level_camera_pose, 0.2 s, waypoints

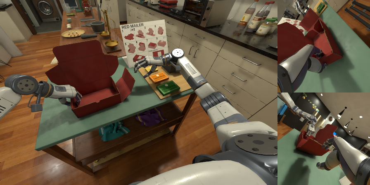R 11 395 536, -66 74 -10, -73 -67 -12, 59, tips 15 9 125, 24 83 125, 6 83 125, -10 40 65, -21 39 59. L -336 463 361, -12 99 12, -83 -3 -55, 5, tips 14 -39 123, 23 -58 124, 6 -59 124, -10 -43 56, -22 -42 51. Base. Camera 1288, 0 72 69, 100 0 0
R503599384434574490427433488059t500500500i500500500m500500500r500500500l500500500 L416616340488599512417497445005t500500500i500500500m500500500r500500500l500500500 B500500500

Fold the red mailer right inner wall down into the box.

R502604384430571488430429488059t500500499i500502500m500501500r500500501l500500501 L416617340488599511417496445000t501487495i500504499m500505498r500500501
